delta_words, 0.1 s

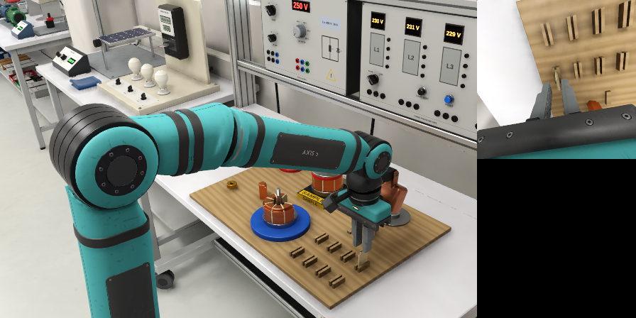R 215 711 882, 0 100 0, -58 0 81, 17. Camera 796, -4 47 88, 100 9 0

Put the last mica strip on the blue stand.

R down 4 tipaway 0
